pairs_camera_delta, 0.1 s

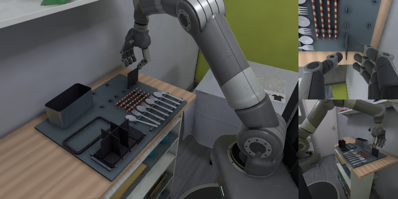R -68 -178 1127, -17 73 67, -82 -48 32, 30, tips 0 -28 175, 30 26 178, 0 26 178, -30 25 178. Base. Camera 681, 2 -80 -60

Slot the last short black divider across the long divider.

position x=+1 y=-3 z=+6 rotation rx=+0.4 ry=+0.9 rz=+1.0 grip=+1 thumb thumb_x=+0 thumb_y=+1 thumb_z=+0 index index_x=+0 index_y=+0 index_z=+0 middle middle_x=+0 middle_y=+0 middle_z=+0 ring ring_x=+0 ring_y=+1 ring_z=+0
